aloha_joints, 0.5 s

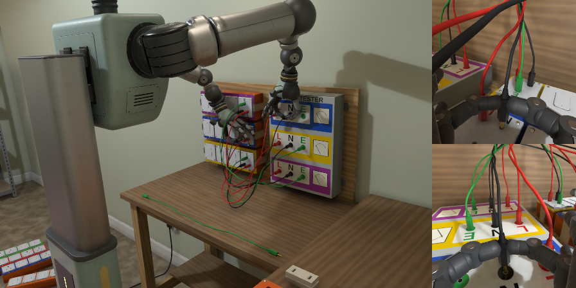R joints 103 25 -109 74 -69 18 49, 654 -141 324, 7 18 -98, -5 98 17, 5, tips 0 -13 129, 23 78 145, 0 10 131, -23 78 145. L joints 90 29 -117 72 -38 24 52, 652 97 198, 7 -49 -87, 3 87 -49, 4, tips 0 12 129, 23 -78 145, 0 -10 132, -23 -78 145. Torso joints 892. Base. Camera -456 -908 626, 67 69 -28, 70 -71 -6
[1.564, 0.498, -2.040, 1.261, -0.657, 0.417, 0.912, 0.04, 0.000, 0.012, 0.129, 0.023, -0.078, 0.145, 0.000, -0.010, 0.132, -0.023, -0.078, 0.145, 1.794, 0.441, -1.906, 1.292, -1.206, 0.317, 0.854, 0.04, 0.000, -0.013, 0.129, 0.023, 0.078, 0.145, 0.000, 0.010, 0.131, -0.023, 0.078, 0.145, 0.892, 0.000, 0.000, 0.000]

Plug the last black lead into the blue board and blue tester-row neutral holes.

[1.556, 0.462, -2.044, 1.186, -0.661, 0.457, 0.896, 0.00, 0.000, -0.010, 0.112, 0.023, -0.078, 0.145, 0.000, 0.025, 0.099, -0.023, -0.078, 0.145, 1.787, 0.401, -1.920, 1.206, -1.207, 0.347, 0.812, 0.00, 0.000, 0.008, 0.113, 0.023, 0.078, 0.145, 0.000, -0.023, 0.099, -0.023, 0.078, 0.145, 0.892, 0.000, 0.000, 0.000]
